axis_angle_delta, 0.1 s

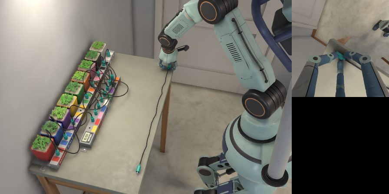R 371 -337 869, -1 -28 -96, 1 96 -28, 20, tips 0 -17 146, 16 10 147, -16 9 147. Base. Camera 214 810 1909, 16 -65 -74, -97 -23 0

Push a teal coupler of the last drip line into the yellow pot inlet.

position: 0.0 -0.4 -0.3; rotation: 0.97 0.23 0.00 0.5; gripper: 2.0; thumb: 0.0 -0.1 0.1; index: -0.1 0.0 0.0; middle: 0.1 0.0 0.0
base: 0.0 0.0 0.0
